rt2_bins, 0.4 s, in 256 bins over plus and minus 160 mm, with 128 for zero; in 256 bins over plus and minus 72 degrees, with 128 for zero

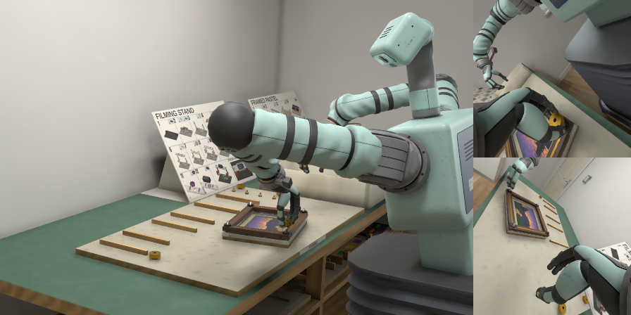R 459 -289 131, 0 0 -100, 64 77 0, 35, tips 12 16 105, 17 63 105, 3 63 105. L 363 80 82, 0 0 -100, 17 99 0, 20, tips 12 -23 104, 17 -56 105, 3 -56 105. Base. Camera -305 1499 560, 49 -85 -20, -86 -50 4

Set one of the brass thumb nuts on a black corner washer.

0 128 128 128 128 128 128 146 128 128 128 128 128 128 128 128 128 128 128 121 128 128 128 237 128 128 128 128 128 128 128 128 128 128 128 128
